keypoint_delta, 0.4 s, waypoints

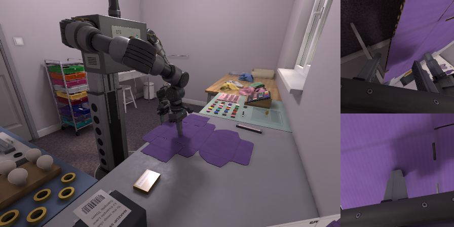R 60 421 743, 15 98 -10, -52 -1 -85, 0. L -12 428 876, 13 62 -78, 65 -64 -40, 62. Base. Camera 1197, 1 39 92, 100 -2 0

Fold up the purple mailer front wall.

R499504500501500506496500498 L514480490500500500500500501
